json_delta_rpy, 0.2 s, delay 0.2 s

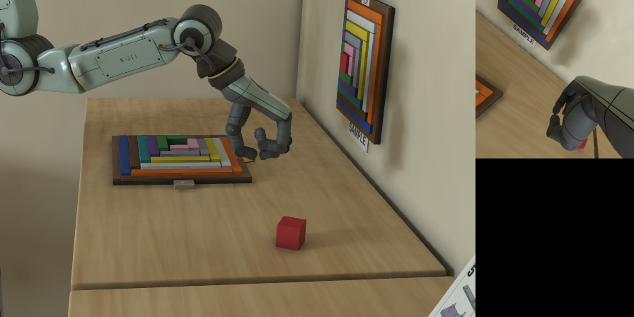R 545 239 87, 1 -4 -100, 68 73 -2, 0, tips 22 44 129, 25 67 131, 8 52 90, -13 48 80. Base. Camera 1295 -821 542, -57 75 -33, 79 61 5

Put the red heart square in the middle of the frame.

{"arm": {"position": {"x": 25.4, "y": -15.5, "z": -6.7}, "rotation": {"roll": 5.3, "pitch": 4.8, "yaw": -5.3}, "grip": 0.18, "thumb": {"thumb_x": 0.0, "thumb_y": -6.6, "thumb_z": -0.1}, "index": {"index_x": -0.5, "index_y": 6.8, "index_z": -0.5}}}
